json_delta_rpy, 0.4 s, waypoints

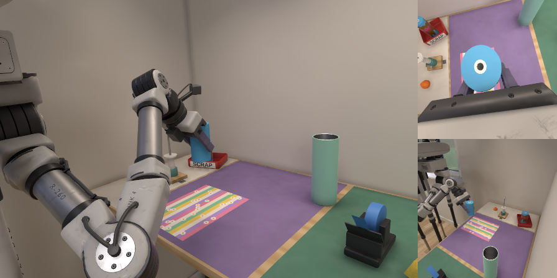R 596 -210 1022, 63 -13 -77, -18 -98 1, 49. Base. Camera -19 -624 1232, 82 52 -25, 52 -85 -7

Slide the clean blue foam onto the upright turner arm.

{"arm": {"position": {"x": 93.0, "y": 131.2, "z": 38.4}, "rotation": {"roll": 0.6, "pitch": -0.1, "yaw": 8.9}}}
